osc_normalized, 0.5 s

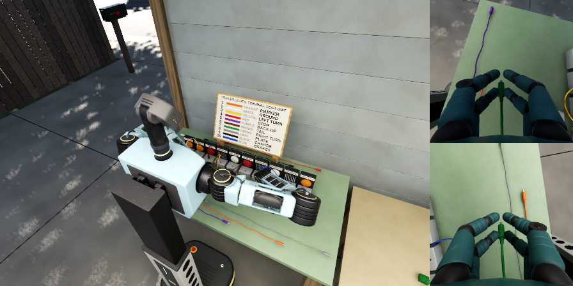R 291 -390 138, -4 -35 -94, -99 16 -2, 4, tips 19 -10 131, 19 10 131, -19 12 132, -19 -12 132. L 270 190 124, -1 62 -79, 98 16 11, 4, tips 19 10 131, 19 -10 131, -19 -11 131, -19 11 131. Base. Camera -353 -510 1154, 62 42 -66, 49 -87 -9

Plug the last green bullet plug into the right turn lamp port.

[0.095, -0.360, 0.025, 0.547, -0.066, -0.098, 0.93, 0.000, 0.000, 0.000, 0.000, 0.000, 0.000, 0.000, -0.007, -0.006, 0.000, 0.009, -0.008, 0.085, -0.715, 0.075, -0.525, -0.126, 0.110, 0.92, 0.000, 0.000, 0.000, 0.000, 0.000, 0.000, 0.000, 0.000, 0.000, 0.000, 0.000, 0.000, 0.000, 0.000, 0.000]
